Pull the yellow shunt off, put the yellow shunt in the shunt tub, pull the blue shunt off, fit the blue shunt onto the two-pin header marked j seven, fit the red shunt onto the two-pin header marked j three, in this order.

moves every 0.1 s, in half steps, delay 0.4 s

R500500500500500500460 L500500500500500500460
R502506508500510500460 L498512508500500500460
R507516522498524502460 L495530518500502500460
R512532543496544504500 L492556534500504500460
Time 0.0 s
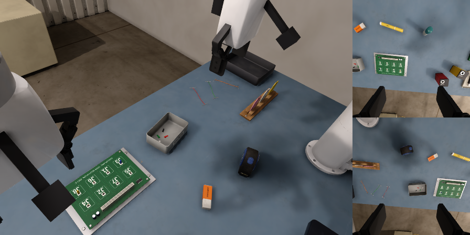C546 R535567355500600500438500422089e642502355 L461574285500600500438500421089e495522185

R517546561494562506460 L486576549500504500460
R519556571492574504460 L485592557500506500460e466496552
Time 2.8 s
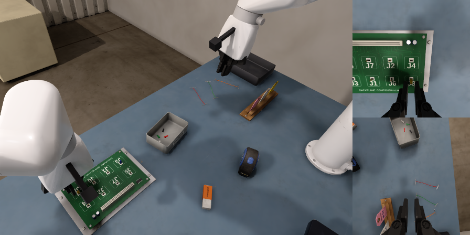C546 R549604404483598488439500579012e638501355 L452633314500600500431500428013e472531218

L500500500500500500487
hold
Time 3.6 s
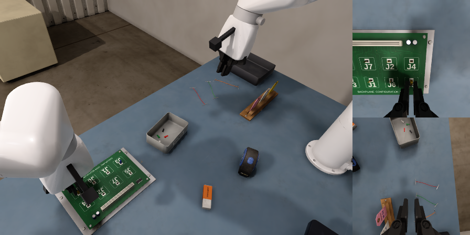C546 R549604404483598488439500579012e638501355 L452633314500600500431500428004e471531218

hold
hold
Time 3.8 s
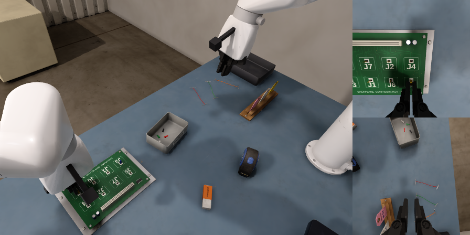C546 R549604404483598488439500579012e638501355 L452633314500600500431500428004e471531218

L500496500
L500492500
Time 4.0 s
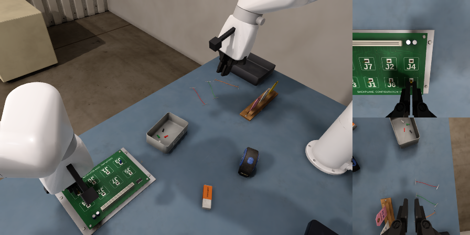C546 R549604404483598488439500579012e638501355 L452633314500600500431500428004e471531218

L500484500
L500474500
L500462500
L506454506
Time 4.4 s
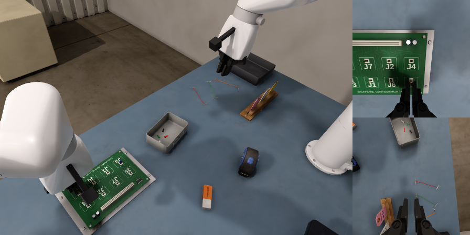C546 R549604404483598488439500579012e638501355 L453632314500600500431500428004e472531218

L533460530
L565472557
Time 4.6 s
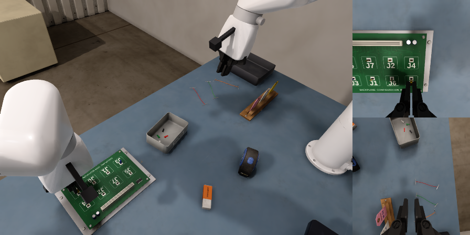C546 R549604404483598488439500579012e638501355 L453630314500600500431500428004e472530217

L588488574
L584496574500500500500
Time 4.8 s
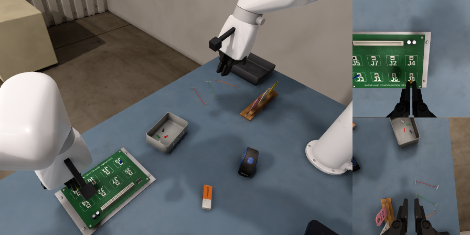C546 R549604404483598488439500579012e638501355 L453625315500600500431500428004e474528216

L586502574
L588500576
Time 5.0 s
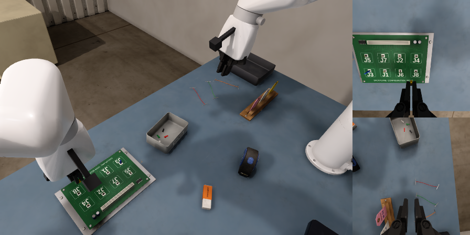C546 R549604404483598488439500579012e638501355 L462622322500600500431500428004e474528220

L588500576
L584502574e518508575
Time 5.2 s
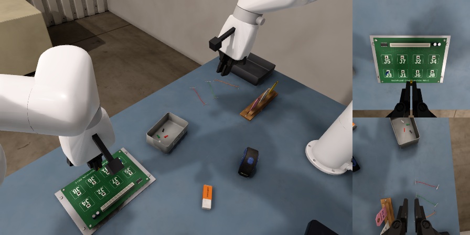C546 R549604404484598488439500579012e638501355 L470622330500600500431500428004e474528227

L588502576
L588498578
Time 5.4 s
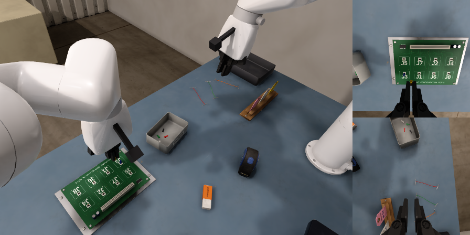C546 R549604404484598488439500579012e638501355 L480622338500600500431500428004e475529234

L586500574
L582500572
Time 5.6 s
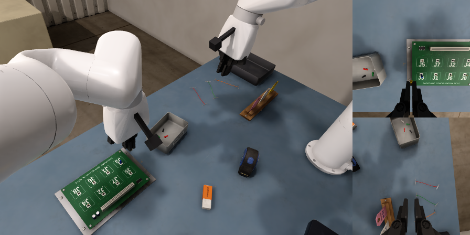C546 R549604404483598488439500579012e638501355 L486622344501600499431500428004e476530242

L575500565
L563502555
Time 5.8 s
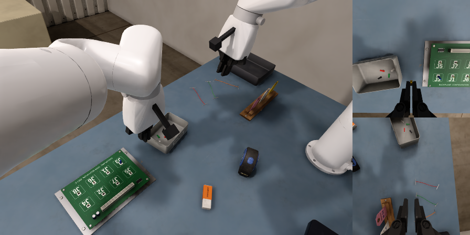C546 R549604404483598488439500579012e638501355 L496622352500600499431500428004e478532251

L542506536e514524537
L521510519e495530520
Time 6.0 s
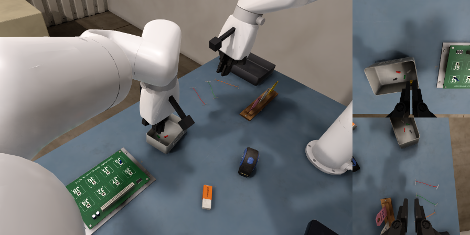C546 R549604404483598488439500579012e638501355 L504622359500600500431500428004e481534259

L506508508e490524506
hold
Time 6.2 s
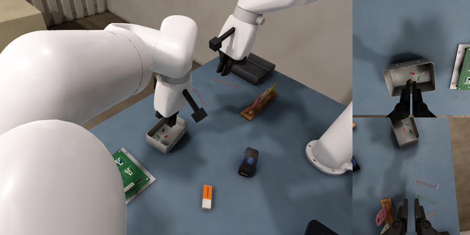C546 R549604404483598488439500579012e638501355 L512622366500600500431500428004e485537265

hold
hold
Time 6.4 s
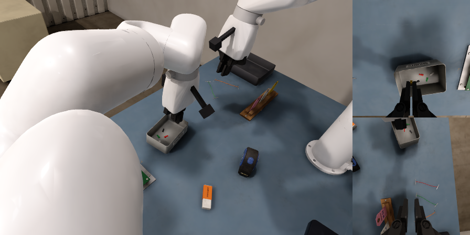C546 R549604404483598488439500579012e638501355 L514624368500600500431500428004e484540267

L500500500
hold
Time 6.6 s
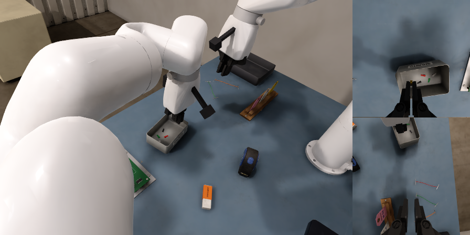C546 R549604404483598488439500579012e638501355 L514623368500600500431500428004e484541268

L500508500
L500520500
L500534500e490522506
L500540500e486530507
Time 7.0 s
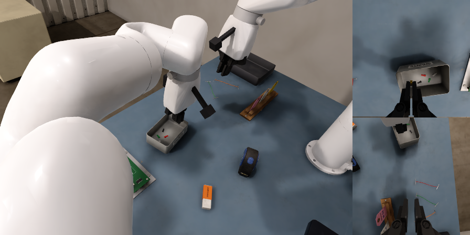C546 R549604404483598488439500579012e638501355 L514623368500600500431500428004e484541268

L500540500e488528507
L500534500e492522504
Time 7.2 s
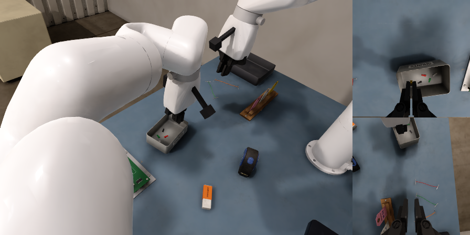C546 R549604404483598488439500579012e638501355 L514626368500600500431500428004e484542268

L502526500e494518504
L500516500e496512502
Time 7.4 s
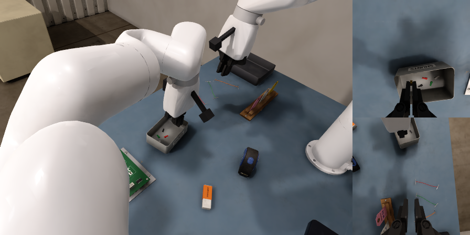C546 R549604404483598488439500579012e638501355 L514631368500600500431500428004e482545269

L500508500500500500510
L500502500500500500506
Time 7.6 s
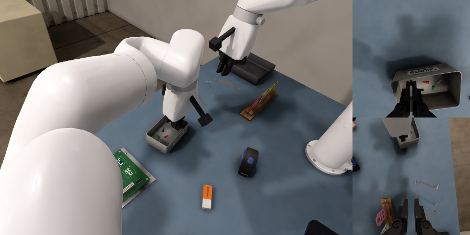C546 R549604404483598488439500579012e638501355 L514634368500600500431500428004e481548269

hold
hold
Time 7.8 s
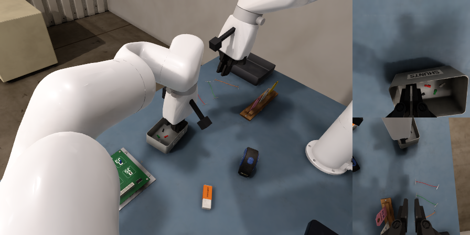C546 R549604404483598488439500579012e638501355 L514635368500600500431500428004e481549270

hold
hold
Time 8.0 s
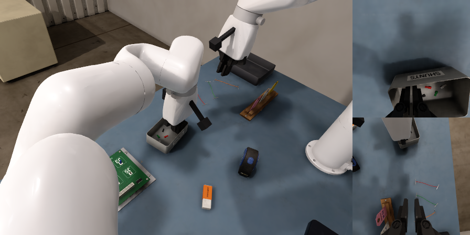C546 R549604404483598488439500579012e638501355 L514635368500600500431500428011e481549270

L500482500
L500464500
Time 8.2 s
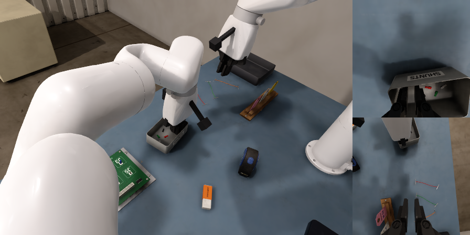C546 R549604404483598488439500579012e638501355 L514636368500600500431500428012e481549270

L500448502
L494450494
L469446477
L442452457
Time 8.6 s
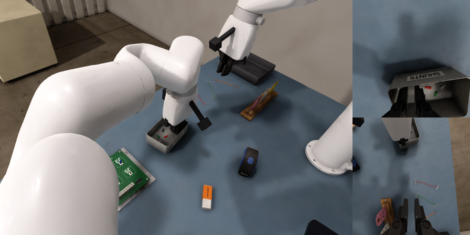C546 R549604404483598488439500579012e638501355 L514632368500600500431500428012e481548269

L419474438
L413490430
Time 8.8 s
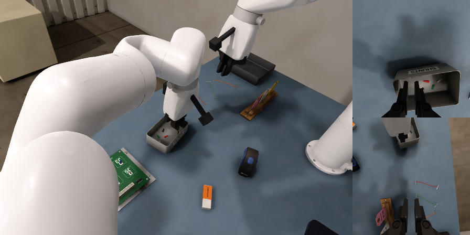C546 R549604404483598488439500579012e638501355 L514628368500600500431500428012e481545268

L410500426
L408502426
